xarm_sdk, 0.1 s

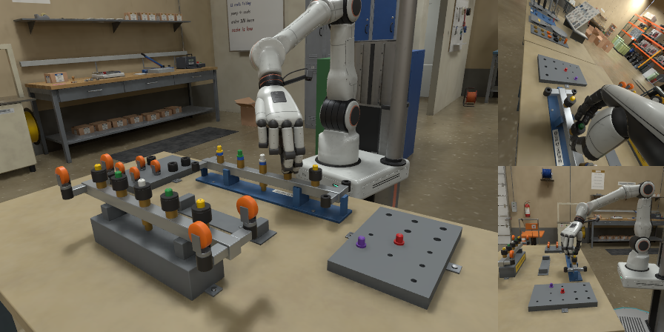R 504 195 108, 1 0 -100, 49 87 0, 35, tips 21 38 177, 34 95 178, 9 95 177, -14 57 94, -30 56 84. Base. Camera 1085 815 402, -56 -76 -33, -79 61 -5
arm.set_servo_cartesian([503.9, 194.8, 108.3, 179.9, 0.4, 150.9])
arm.set_gripper_position(221)
arm.move_thumb(21.4, 38.3, 176.7)
arm.move_index(33.5, 95.2, 177.7)
arm.move_middle(8.8, 94.7, 177.3)
arm.move_ring(-14.1, 57.0, 93.6)
arm.move_little(-30.1, 55.6, 84.3)
base.move(0.0, 0.0, 0.0)

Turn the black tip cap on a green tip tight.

arm.set_servo_cartesian([505.1, 194.2, 107.4, 180.1, -0.1, 167.4])
arm.move_thumb(21.6, 38.3, 176.7)
arm.move_index(33.5, 94.6, 177.7)
arm.move_middle(8.8, 94.1, 177.3)
arm.move_ring(-13.8, 57.2, 93.8)
arm.move_little(-29.7, 55.5, 84.3)
base.move(-0.1, -0.2, 0.0)
